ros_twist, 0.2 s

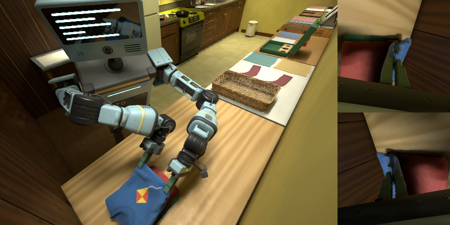R 479 -52 129, 24 -72 -65, -21 62 -76, 7. L 629 -1 131, 24 -72 -65, 21 -62 76, 6. Base. Camera 869 -94 766, -67 32 -67, 46 89 -4

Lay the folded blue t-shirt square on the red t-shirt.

right_twist: {linear: {x: -0.026, y: 0.083, z: -0.096}, angular: {x: 0.07, y: 0.01, z: 0.00}}
right_gripper: {position: 0.006}
left_twist: {linear: {x: -0.026, y: 0.082, z: -0.096}, angular: {x: 0.06, y: 0.04, z: 0.00}}
left_gripper: {position: 0.006}
cmd_vel: {linear: {x: 0.000, y: 0.000}, angular: {z: 0.00}}
